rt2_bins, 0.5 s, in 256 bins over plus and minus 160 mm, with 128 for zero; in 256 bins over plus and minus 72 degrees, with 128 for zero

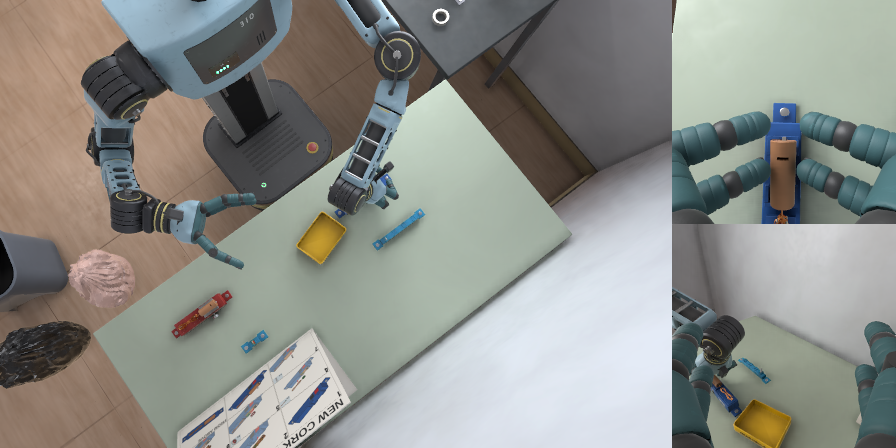R 424 -222 330, 74 67 -8, 67 -74 4, 112, tips 19 -66 131, 19 66 131, -19 66 131, -19 -66 131. L 482 121 47, -1 56 -83, 100 -1 -2, 17, tips 19 17 109, 19 -16 109, -19 -17 109, -19 17 109. Base. Camera 625 -145 1221, -11 8 -99, 62 78 0

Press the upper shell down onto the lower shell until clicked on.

0 128 128 128 128 128 128 0 128 128 128 128 128 128 128 128 128 128 128 128 127 128 134 127 127 127 235 128 124 128 128 133 128 128 132 128 128 124 128 128 128 128
